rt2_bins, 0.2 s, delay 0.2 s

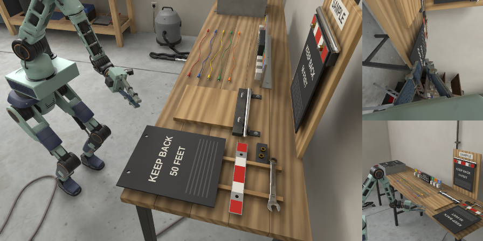R 614 6 102, 90 -36 -22, 30 17 94, 17. Base. Camera 1182 -631 750, -36 65 -67, 88 47 -1

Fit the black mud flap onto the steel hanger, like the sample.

0 131 126 124 139 119 119 224 128 128 128
